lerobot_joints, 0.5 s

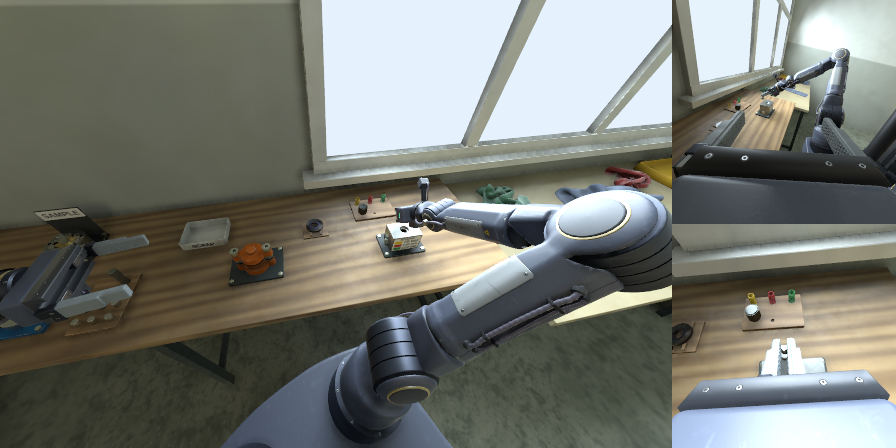R joints -56 -21 -100 117 120 -2 16, 381 -560 140, 71 -29 -64, -38 -92 0, 9. L joints 40 22 39 95 50 91 78, 403 116 362, -20 -98 -7, -97 19 12, 110. Torso joints 511. Base. Camera 38 -47 675, 57 -39 -72, -57 -82 0
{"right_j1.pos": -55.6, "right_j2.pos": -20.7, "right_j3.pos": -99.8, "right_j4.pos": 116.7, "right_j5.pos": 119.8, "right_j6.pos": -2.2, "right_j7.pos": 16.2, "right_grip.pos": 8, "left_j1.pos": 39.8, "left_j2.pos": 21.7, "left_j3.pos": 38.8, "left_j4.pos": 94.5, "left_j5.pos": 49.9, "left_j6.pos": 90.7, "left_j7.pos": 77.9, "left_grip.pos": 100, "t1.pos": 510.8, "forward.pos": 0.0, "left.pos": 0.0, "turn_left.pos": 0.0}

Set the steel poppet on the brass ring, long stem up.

{"right_j1.pos": -41.5, "right_j2.pos": -23.1, "right_j3.pos": -90.2, "right_j4.pos": 121.8, "right_j5.pos": 117.9, "right_j6.pos": -1.0, "right_j7.pos": 14.6, "right_grip.pos": 0, "left_j1.pos": 39.8, "left_j2.pos": 21.6, "left_j3.pos": 38.8, "left_j4.pos": 94.6, "left_j5.pos": 50.0, "left_j6.pos": 90.6, "left_j7.pos": 77.9, "left_grip.pos": 100, "t1.pos": 510.8, "forward.pos": 0.0, "left.pos": 0.0, "turn_left.pos": 0.0}
